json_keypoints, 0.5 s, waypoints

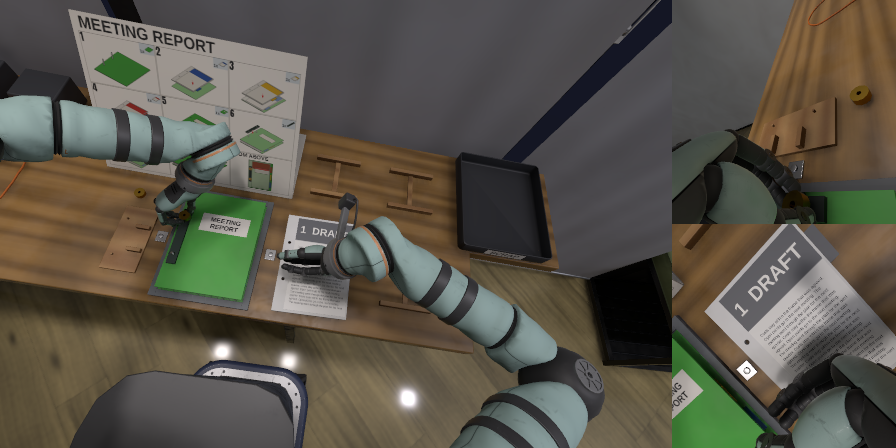R 397 -91 109, 1 94 -34, 0 -34 -94, 15, tips 13 26 104, 18 53 105, 3 53 105. L 477 138 46, 0 0 -100, 64 -76 0, 13, tips 16 -25 104, 18 -50 105, 3 -51 105. Base. Camera 212 -136 679, 43 -5 -90, 12 -99 12
{"right": {"points": [395.6, -203.6, 150.0, 396.8, -84.8, 125.9, 396.6, -96.6, 92.9], "thumb": [12.9, 25.7, 104.1], "index": [17.8, 53.3, 105.3], "middle": [3.3, 53.3, 105.4]}, "left": {"points": [477.0, 138.0, 166.0, 487.5, 125.1, 46.1, 466.3, 150.1, 46.0], "thumb": [15.9, -25.1, 104.4], "index": [18.1, -50.4, 104.7], "middle": [3.5, -50.5, 105.0]}, "base": [0.0, 0.0, 0.000]}

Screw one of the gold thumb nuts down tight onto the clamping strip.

{"right": {"points": [394.9, -204.2, 150.3, 396.0, -85.4, 126.3, 395.9, -97.3, 93.2], "thumb": [13.0, 25.0, 104.1], "index": [18.5, 53.2, 105.2], "middle": [3.2, 53.3, 105.5]}, "left": {"points": [475.2, 135.5, 166.5, 471.5, 126.5, 46.5, 478.2, 145.4, 46.5], "thumb": [11.0, -42.8, 98.0], "index": [17.2, -40.6, 101.0], "middle": [3.7, -46.1, 103.2]}, "base": [-0.1, 0.0, 0.000]}
